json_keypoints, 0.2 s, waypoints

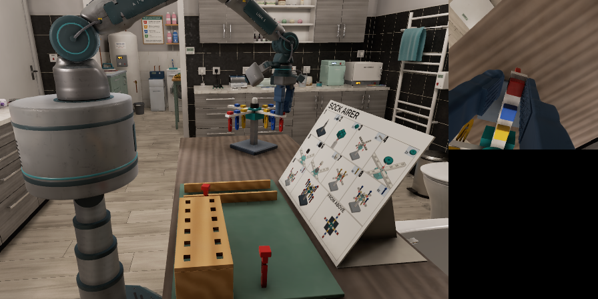R 704 -117 184, -2 1 -100, -97 -26 2, 26. Base. Camera -20 -1060 413, 43 85 -31, 89 -46 -1
{"arm": {"points": [706.9, -117.5, 304.0, 726.3, -110.9, 183.6, 682.1, -122.7, 184.5]}, "base": [0.0, 0.0, 0.000]}

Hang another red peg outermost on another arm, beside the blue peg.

{"arm": {"points": [704.8, -119.3, 320.9, 724.2, -112.6, 200.5, 680.0, -124.5, 201.4]}}
